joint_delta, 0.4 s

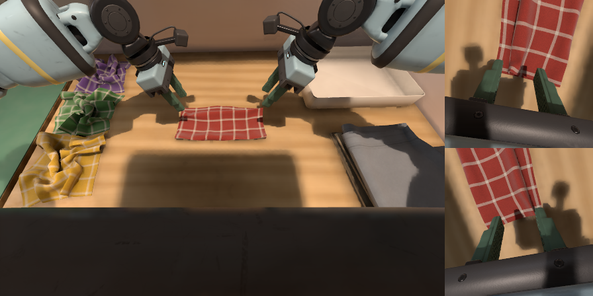R joints 126 41 -91 103 101 -71 -23, 528 -117 899, 4 35 -93, 99 -11 1, 42. L joints 115 38 -81 98 96 -79 -32, 535 115 873, -1 -34 -94, -100 1 1, 42. Torso joints 338. Base. Head 0 62. Camera 201 0 1219, 47 0 -88, 0 -100 0

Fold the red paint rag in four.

R446472494433492514379500 L477499468495472546497501 T499 B500500500
